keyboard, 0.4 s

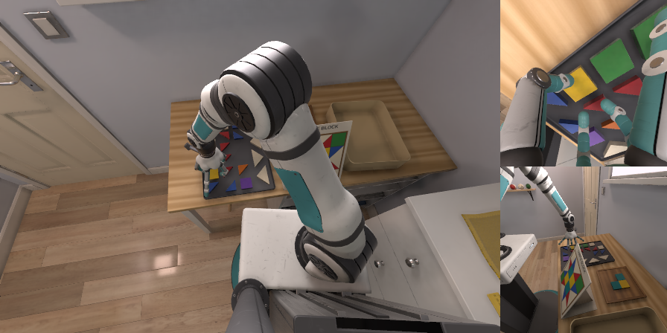R -153 772 382, 1 100 0, 99 -1 15, 56, tips 0 -36 146, 113 -36 129, 21 29 147, -21 29 146, -113 -36 129. Base. Camera 818, 0 89 46, 100 0 0

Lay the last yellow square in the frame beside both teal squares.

> a6 f5 s5 x1
